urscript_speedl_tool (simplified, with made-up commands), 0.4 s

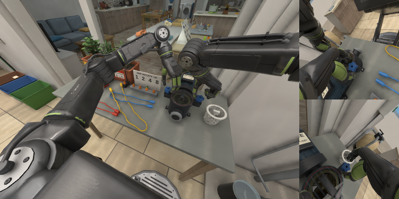R 240 318 332, 1 100 0, 100 -1 -2, 43, tips 15 18 124, 24 76 125, 6 76 125, -10 40 67, -21 40 59. L 95 316 396, 0 100 0, -58 0 81, 43, tips 15 -18 124, 24 -76 125, 6 -76 125, -10 -40 66, -21 -39 59. Base. Head 24 46. Camera 480, 0 72 69, 100 0 0

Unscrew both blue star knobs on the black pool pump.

right: speedl(in_tool([0.001, -0.004, 0.033, 0.00, 0.00, 0.00]), a=5)
right: rq_move(208)
right: set_thumb([0.000, 0.034, 0.000])
right: set_index([-0.001, -0.033, -0.001])
right: set_middle([0.000, -0.032, 0.000])
right: set_ring([0.000, 0.000, 0.000])
right: set_little([0.000, 0.000, 0.000])
left: speedl(in_tool([0.000, 0.000, 0.028, 0.00, 0.00, 0.00]), a=5)
left: rq_move(217)
left: set_thumb([0.000, -0.034, 0.000])
left: set_index([-0.001, 0.033, -0.001])
left: set_middle([0.002, 0.034, 0.000])
left: set_ring([0.000, 0.000, 0.000])
left: set_little([0.000, 0.000, 0.000])
set_base([0.000, 0.000, 0.000])
set_head([0.00, 0.00])
